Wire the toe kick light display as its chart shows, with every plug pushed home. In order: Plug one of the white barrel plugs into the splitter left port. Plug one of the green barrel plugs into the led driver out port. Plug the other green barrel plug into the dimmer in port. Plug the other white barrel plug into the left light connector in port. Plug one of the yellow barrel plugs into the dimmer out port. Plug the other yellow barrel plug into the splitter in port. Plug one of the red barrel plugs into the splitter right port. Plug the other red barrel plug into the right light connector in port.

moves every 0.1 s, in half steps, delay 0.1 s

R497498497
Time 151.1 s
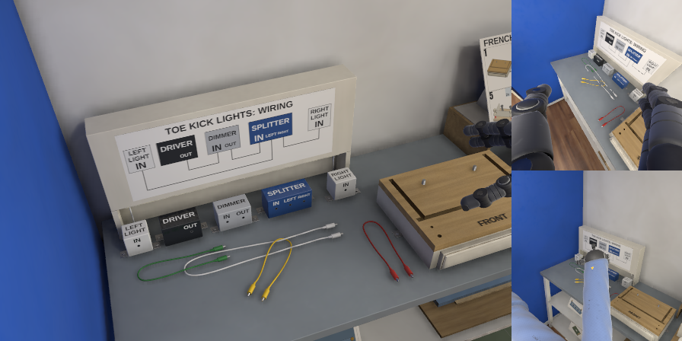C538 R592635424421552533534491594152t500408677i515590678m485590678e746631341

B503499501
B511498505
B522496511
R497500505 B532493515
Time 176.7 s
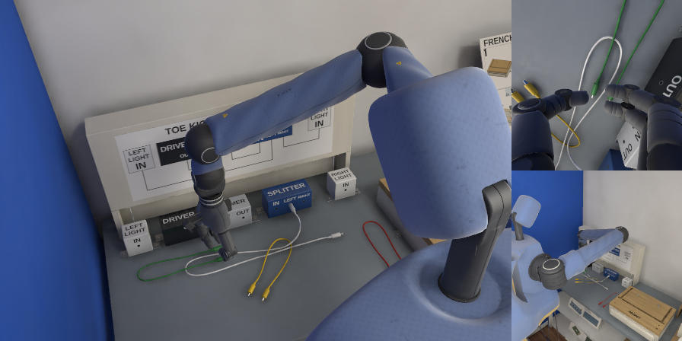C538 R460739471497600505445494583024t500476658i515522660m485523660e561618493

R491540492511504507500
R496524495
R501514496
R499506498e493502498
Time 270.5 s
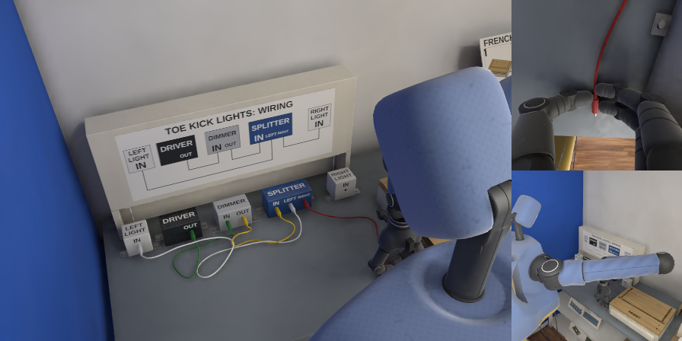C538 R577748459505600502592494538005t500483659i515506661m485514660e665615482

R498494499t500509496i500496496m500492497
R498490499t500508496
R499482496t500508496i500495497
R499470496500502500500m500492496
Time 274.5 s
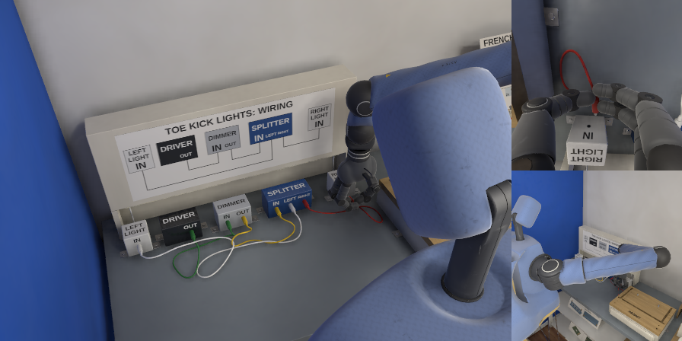C538 R557739512500600501405500468000t500486659i515503659m485512661e655612487

R504504534
R500504534
R495502525
R493502517
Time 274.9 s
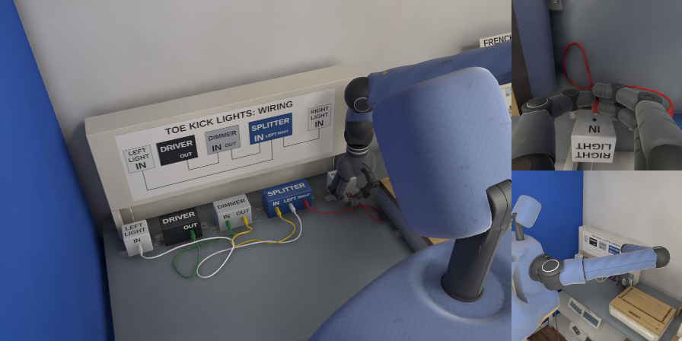C538 R557740519500600499405500468000t500486659i515503659m485512661e652613488

R493502512
R494502508
R496502507
R497500509
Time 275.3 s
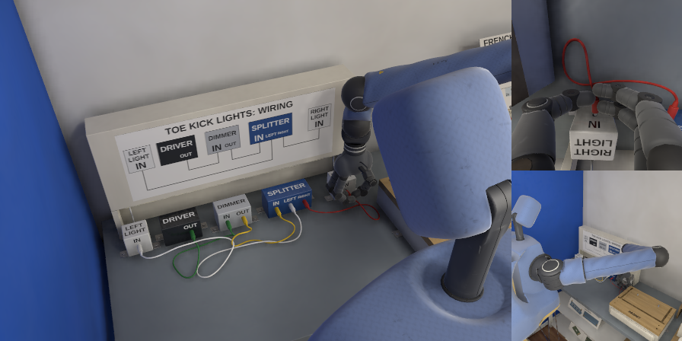C538 R556741521500600499405500468000t500486659i515503660m485511660e651614489

R494498514
R493498517e485496505
R492496521e485494505
R493498517e489504505
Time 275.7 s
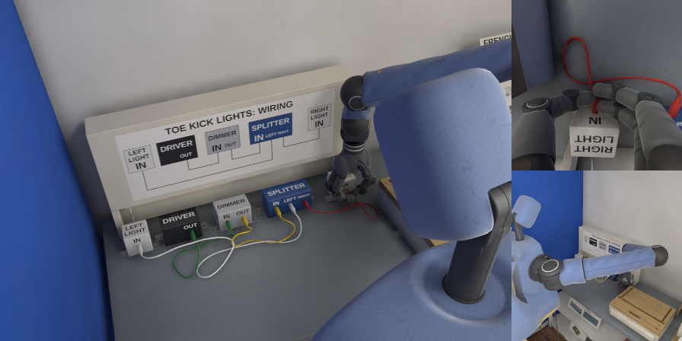C538 R556741523501600499405500468000t500486659i515503660m485511660e649613489

R491498519
hold
hold
R496498507
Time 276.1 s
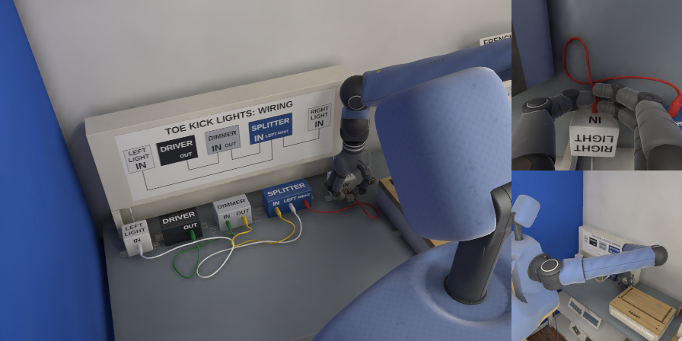C538 R556741523500600499405500468000t500486659i515503660m485511660e649613489

R501498496
R501498496
hold
R499496496
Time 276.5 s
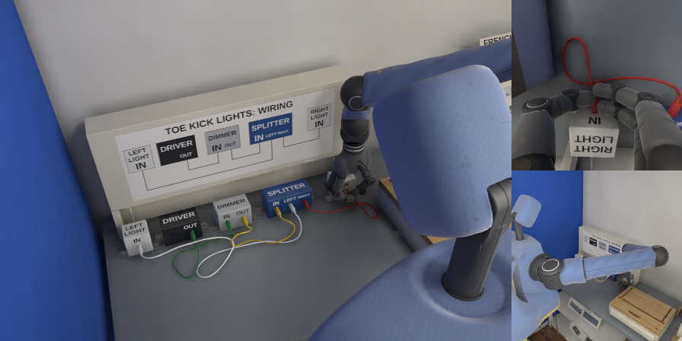C538 R556741523500600500405500469000t500486659i515503660m485511660e650613489

hold
Rt500517489m500485492
R499498498t500512493i500495496m500491496
Rt500496501i500514505m500508504
R500498500t500479507i500525508m500519507
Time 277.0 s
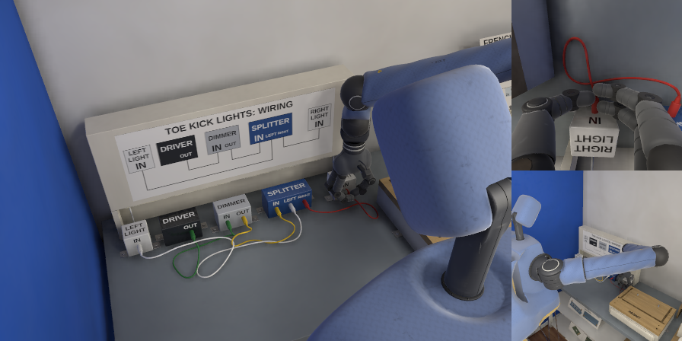C538 R556741523500600500405500468000t500486659i515504660m485511660e650613489

Rt500474508i500533508m500527507
R499496498t500475506i500527505m500525506
R499492498t500488502m500514503
R501486498
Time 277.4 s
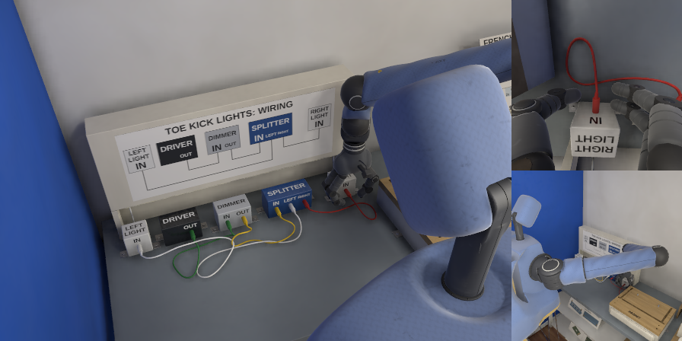C538 R556741523500600499405500468057t500459667i515538669m485539669e650613489

R501482496
R502470491
R504458484
R500446465e519476488
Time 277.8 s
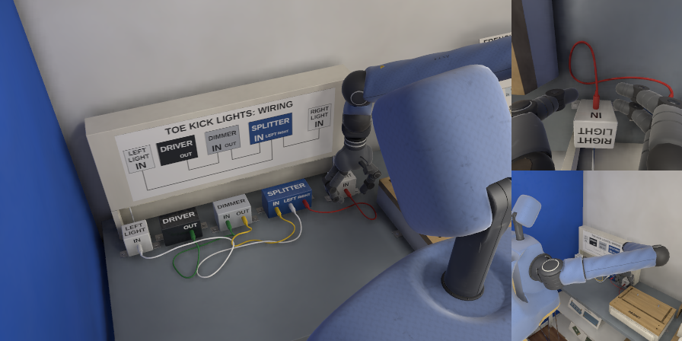C538 R557736522500600500405500468060t500458668i515540669m485540669e651612488

R494436443504500501500e520466484
R469436438509500502500
R440442445509500503500
R422450454512500505500
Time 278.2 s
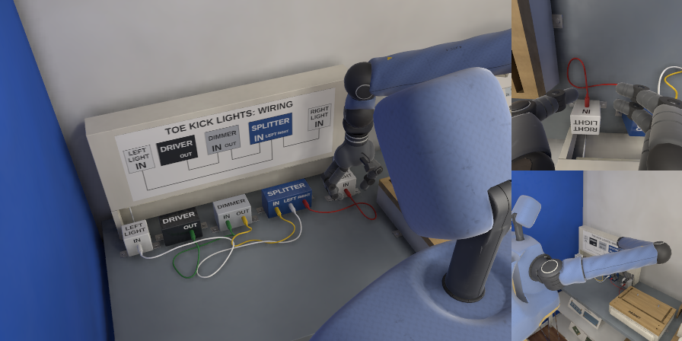C538 R550722510498600506405500469060t500458667i515540669m485540669e653603486

R417454458514500504500e450472513
R415454459514500504500e437466513
R415454459514498506500e436468511
R416454456516498506500e434470509
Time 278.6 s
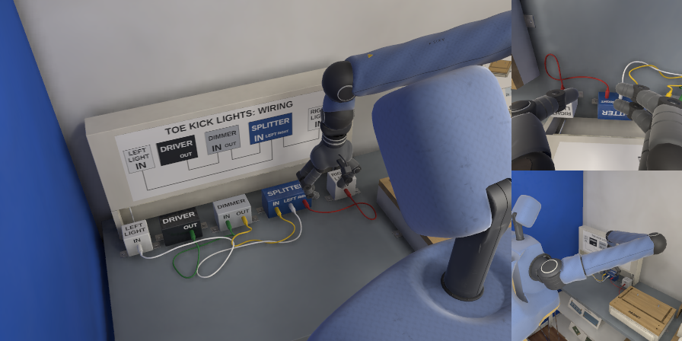C538 R534713502495599516405500468060t500458667i515540669m485540669e643598488

R417452458516500506500e427468507
R415454459514500506500e417440495
R415454461512498505500e413426488
R426458462509498503500e424448489
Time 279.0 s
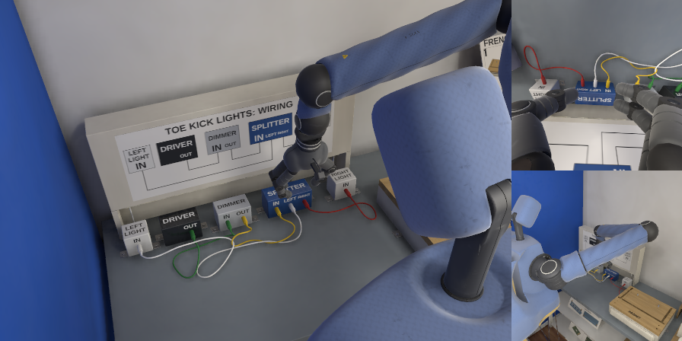C538 R512702493491596528405500468060t500458667i515540669m485540669e619582488

R441466470507500502500
R458474479505500503500
R473482485
R483490491
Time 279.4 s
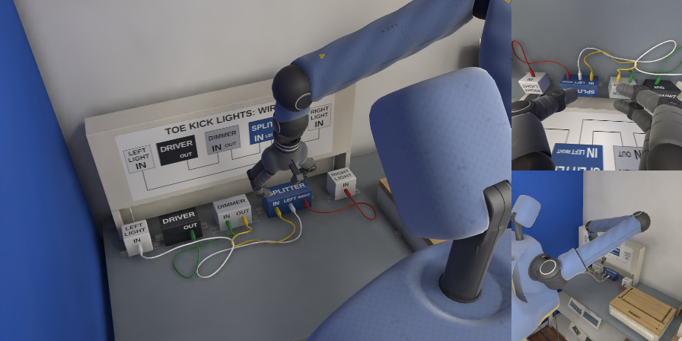C538 R503697488489594532405500468060t500458667i515540669m485540669e609577487

R490494495
hold
R499498496502500499500
hold
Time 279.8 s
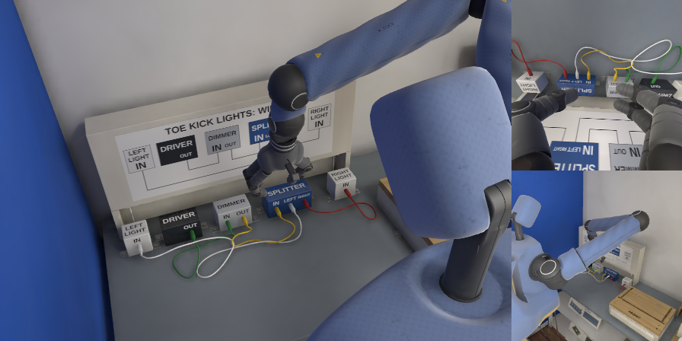C538 R501696488489594532405500468060t500458667i515540669m485540669e607577487

hold
hold
hold
hold
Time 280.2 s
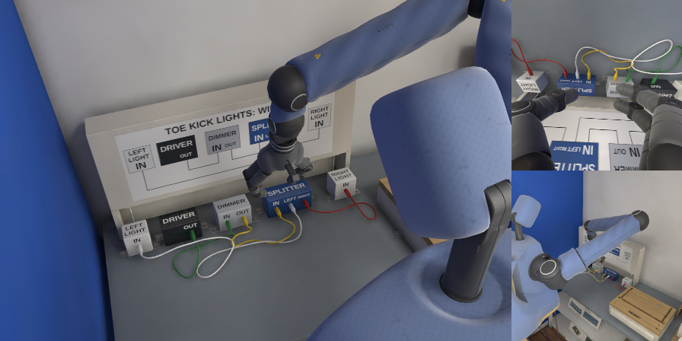C538 R501696488489594532405501468060t500458667i515540669m485540669e607577487

hold
hold
hold
hold
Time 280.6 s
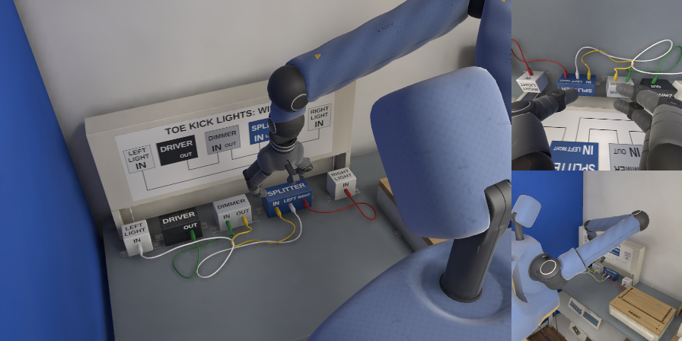C538 R501696488489594532405501468060t500458667i515540669m485540669e607577487

done
